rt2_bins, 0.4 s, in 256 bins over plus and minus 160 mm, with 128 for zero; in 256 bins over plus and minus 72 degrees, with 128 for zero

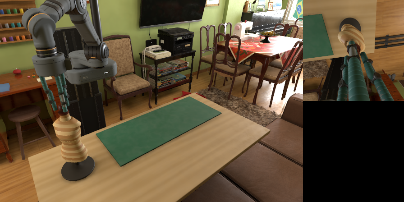R 492 -226 1140, 3 0 -100, 60 -80 2, 37. Base. Camera 1221 -324 1526, -71 51 -49, 58 81 -1

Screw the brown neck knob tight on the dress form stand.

0 128 128 128 126 128 203 211 128 128 128
